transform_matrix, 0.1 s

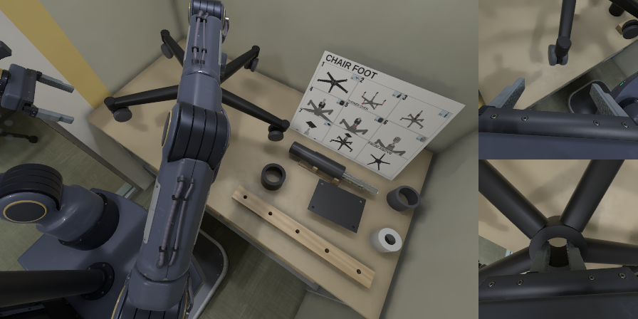R 577 91 239, -4 19 -98, 48 -86 -19, 27. L 278 336 284, 49 -36 -79, -58 -81 1, 110. Base. Camera 221 -301 743, 36 27 -89, 57 -82 -2
right matrix: 0.877 0.479 -0.043 0.577 0.478 -0.857 0.192 0.091 0.055 -0.189 -0.980 0.239; gripper: 0.027
left matrix: 0.645 -0.584 0.494 0.278 -0.458 -0.812 -0.362 0.336 0.612 0.007 -0.791 0.284; gripper: 0.110
base: 0.000 0.000 0.000

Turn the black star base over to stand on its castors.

right matrix: 0.856 0.517 -0.014 0.577 0.516 -0.853 0.073 0.102 0.026 -0.070 -0.997 0.196; gripper: 0.036
left matrix: 0.632 -0.597 0.493 0.277 -0.468 -0.802 -0.371 0.336 0.617 0.004 -0.787 0.284
